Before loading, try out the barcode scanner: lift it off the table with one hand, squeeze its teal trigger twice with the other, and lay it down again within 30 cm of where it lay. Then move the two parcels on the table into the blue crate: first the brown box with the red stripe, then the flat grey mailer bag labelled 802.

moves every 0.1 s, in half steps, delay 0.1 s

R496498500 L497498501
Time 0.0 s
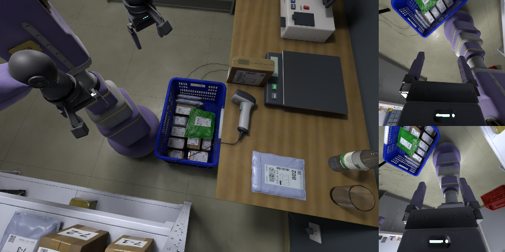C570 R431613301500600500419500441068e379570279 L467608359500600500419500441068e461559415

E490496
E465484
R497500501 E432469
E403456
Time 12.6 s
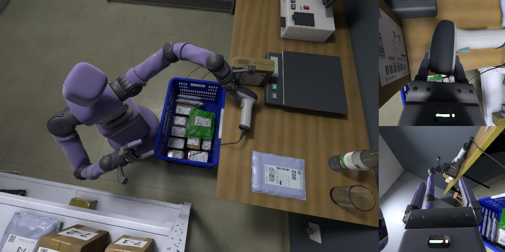C570 R458662288590468528541585466068e370711270 L548662343561574472463496407043e476648388

R499498503 L416478462482500531500
L399490454480502538500
L393496452479502540500
L393496452478502543500
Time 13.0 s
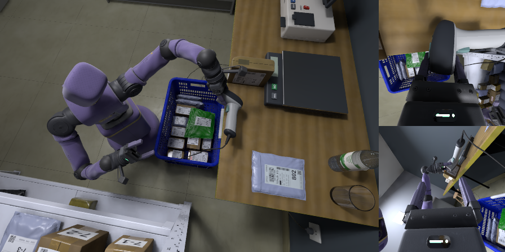C570 R458662288590468528541585466068e370711270 L527660334541583461466474409043e474646389

L393496452478502543500
R498498501 L393496452478502543500
L393494452478502543500
L393492452477502541500
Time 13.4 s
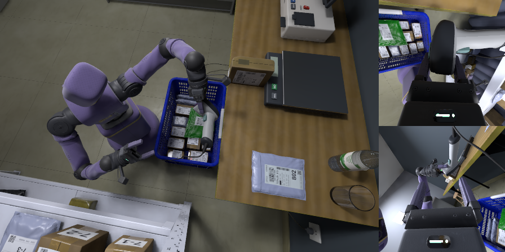C570 R458662288590468528541585466068e370710270 L504659323513584448477452416043e473646390

L393492452477502541500
L393492452478502543500
L397492453478502543500
R499498503 L407492458479502538500
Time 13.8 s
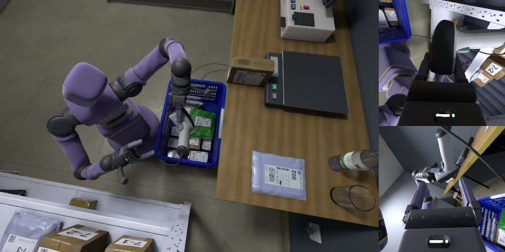C570 R458662288590468528541585466068e370710270 L484658314491577437492436423043e473647391

L430492470484502528500
L452492482489502518500
L474496491
L491498499497500503500
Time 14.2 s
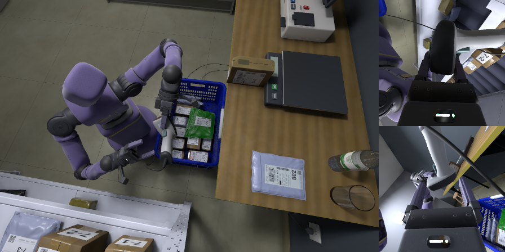C570 R458662288590468528541585466068e370710270 L471657308476568430503429430043e474648391

L496498501
hold
R496498501
hold
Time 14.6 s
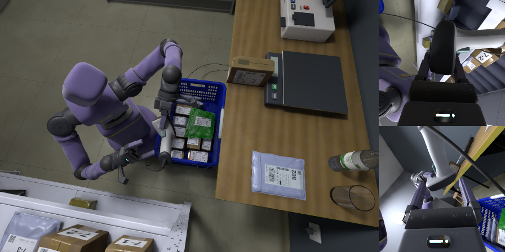C570 R458662288590468528541585466068e370710270 L471657308476567430504429430043e474649391

hold
L498498501498500501500
hold
hold
hold
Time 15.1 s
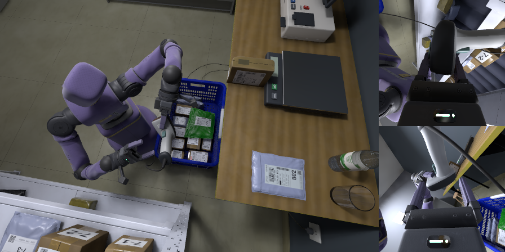C570 R458662288590468528541585466068e370710270 L471657307476567430504428430043e474649391

hold
hold
R508494506
R521488508498500501500
R538480513496500499500
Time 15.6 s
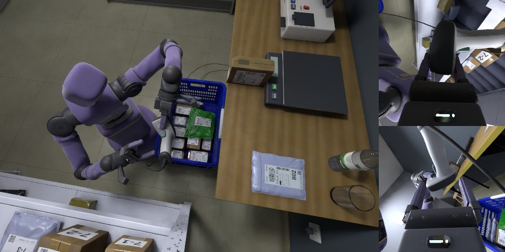C570 R460661288590468528541585466068e373710271 L471657307476567430504428430043e474649391

R551474515496500499500
R555474516496502499500
R553476515496502499500
R543478516
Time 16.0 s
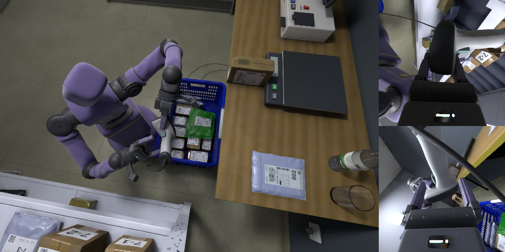C570 R472656291590469529541583463068e386705272 L471657307476567430504428430043e474649391

R534482514
R522488510
R513494507
hold
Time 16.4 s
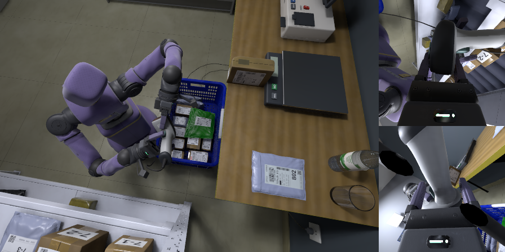C570 R479654293591469529541583462068e392702274 L471657307476567430504428430043e474649391

R499496503
R497496503500500500472
hold
hold
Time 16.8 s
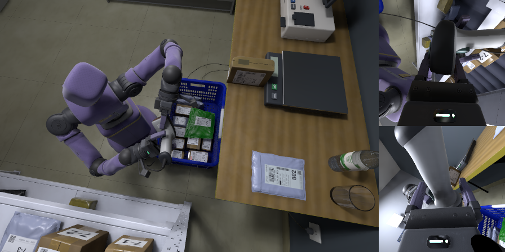C570 R480653293591469529540583462068e392701274 L471657307476567430504428430043e474649391

hold
hold
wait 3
R496498501499500498513
hold
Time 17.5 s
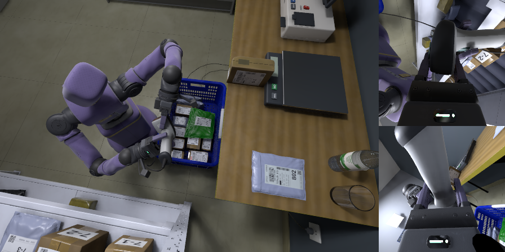C570 R480653293591469529540583462047e392701274 L471657307476567430504428430043e474649391

hold
R495498504
hold
hold
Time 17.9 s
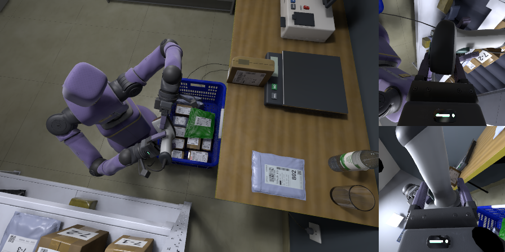C570 R480654293590469529541583462060e392702274 L471657307476567430504428430043e474649391

R497496503500500500480
hold
R496498501
hold
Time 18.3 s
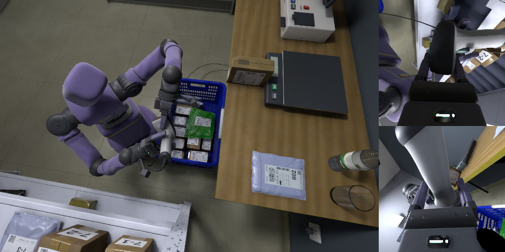C570 R480653293591469529541583462048e392702274 L471657307476567430504429430043e474649391

hold
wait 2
R497498503500500500490
hold
hold
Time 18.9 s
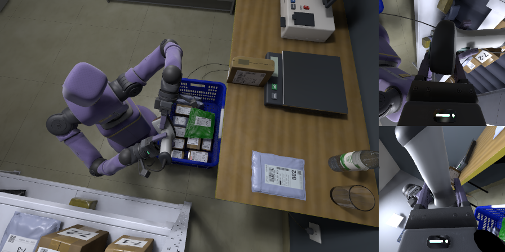C570 R480653293591469529541583462047e392702274 L471657307475567430504428430043e474649391

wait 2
R494498502500500500510
R494498502500500500507
R496498501
hold
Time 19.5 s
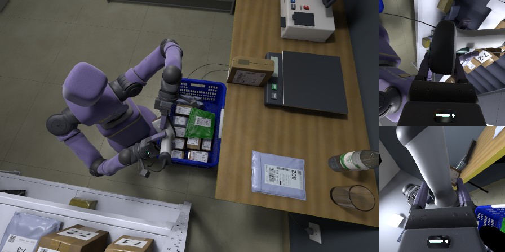C570 R480653293591469529540583462054e392702274 L471657307476567430504429430043e474649391

R492500502499500498514
R485504499
R463510491500500500500 L502498506499500496500
R438518484 L512498511501500491500
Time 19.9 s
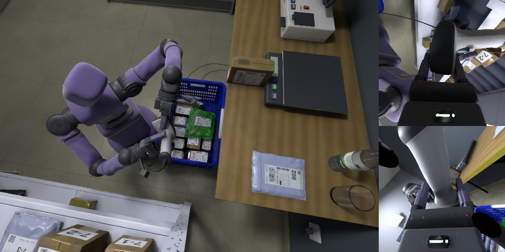C570 R477654293590469529541583462067e389703273 L471657308476567430504428430043e474649391

R420530479499498504500 L533502523508500481500
R407540479497496509500e401516473 L559504540514500466500
R402550481495494512500e387508475 L581506556521500453500
R400556483494494514500e379498482 L596508564525500446500
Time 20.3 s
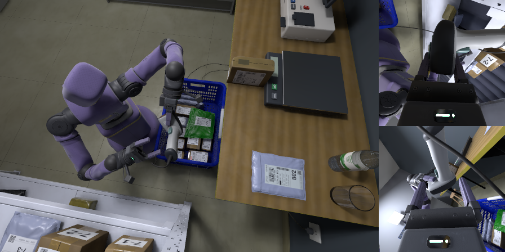C570 R459662288591474531537584461068e367708268 L481658314489576436490435425043e473649393

R405558486493494517500e386496496 L605506567526500443500
R417552489493494517500e403498512 L606504569525498442500
R437540493493494513500 L607504571527498439500
R459522496496496508500 L607502571527500441500
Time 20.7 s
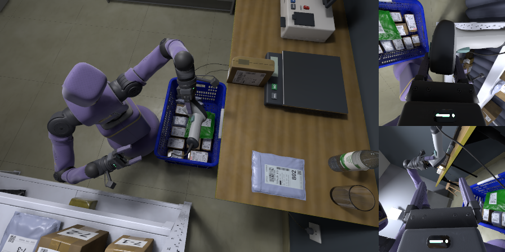C570 R440675284593487535528586459068e345707269 L505660329524584451467460414043e473652395

R480510498 L605502567526500443500
R492504501501498502500 L602504562523498447500
L597508549520498456500
R498498501 L592514532514500470500
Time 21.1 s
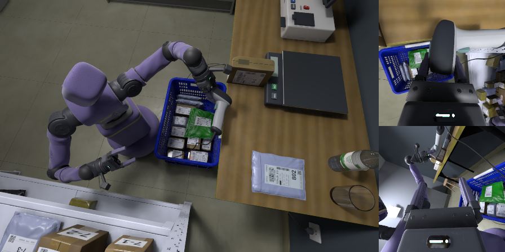C570 R436677284592490537527587458068e342707270 L529661342557575466458491410043e475659396

L583524516507500483500
L573530506
L559532500
L540534500
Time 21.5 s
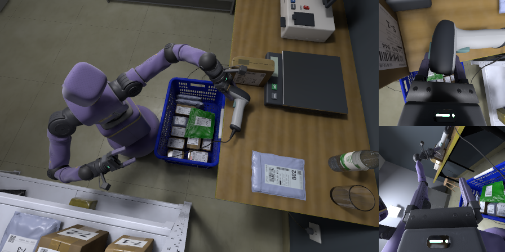C570 R436677284592490537527587458068e342707270 L545667345564571470457500410043e476657393

L519528500
L506518500
L500510500500500500525
hold
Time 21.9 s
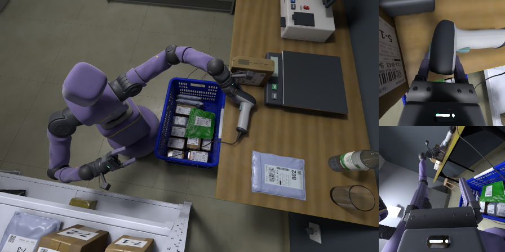C570 R436677284592490537527587458068e342707270 L552674345564571469457500410043e477657391

hold
hold
hold
hold
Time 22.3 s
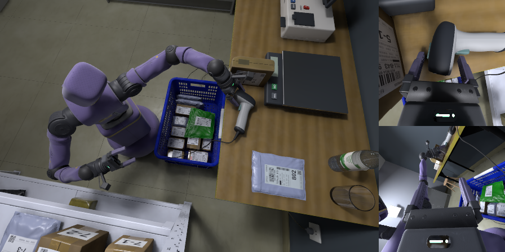C570 R436677284592489537527587458068e342707270 L552674345564571470457500410068e477657391

hold
hold
hold
hold
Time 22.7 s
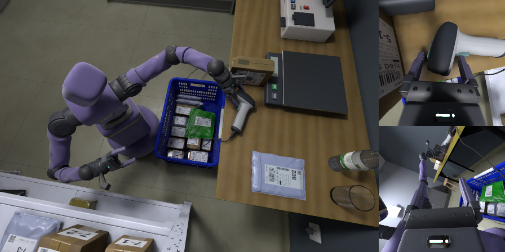C570 R436677284592489537527587458068e342707270 L552674345564571470457500410068e477657391

R497498499
hold
hold
hold
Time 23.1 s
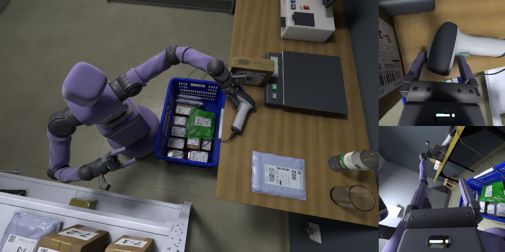C570 R436677284592489537527587458068e342707270 L552674345564571470457500410068e477657391

hold
hold
hold
hold
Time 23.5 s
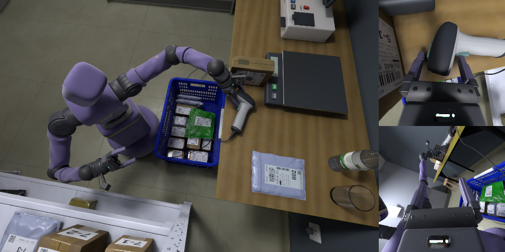C570 R436677284592489537527587458068e342707270 L552674345564571470457500410068e477657391

hold
L487490506
L478480511499500498500
L469464514498500494500
